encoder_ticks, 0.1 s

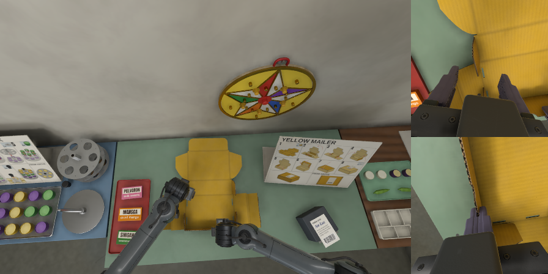R joints -1 25 -69 90 -20 -65 -3, 152 -70 65, 0 0 -100, 100 2 0, 3. L joints -12 8 -32 93 5 -74 8, 312 94 123, 9 -1 -100, -35 -94 -2, 70. Torso joints 704. Base. Head 0 69. Camera 216 0 1032, 36 0 -93, 0 -100 0
2041,2338,1267,3076,1823,1310,2019,3,1914,2143,1686,3109,2100,1203,2139,70,704,0,0,2048,2049,2830

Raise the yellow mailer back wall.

2040,2335,1271,3072,1820,1312,2021,0,1932,2149,1704,3099,1983,1191,2035,74,704,0,0,2048,2051,2829
